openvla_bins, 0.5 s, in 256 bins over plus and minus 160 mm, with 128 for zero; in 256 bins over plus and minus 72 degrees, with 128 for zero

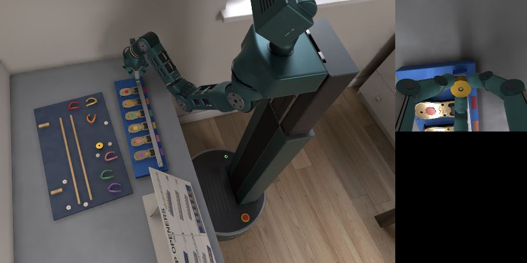R -272 -252 1356, -8 48 87, 94 33 -9, 22, tips 0 -18 152, 16 9 151, -18 10 152. Base. Camera 1135, 9 -49 -87

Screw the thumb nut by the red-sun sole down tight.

128 128 127 128 128 128 61 128 118 129 137 133 130 120 133 130 128 128 128
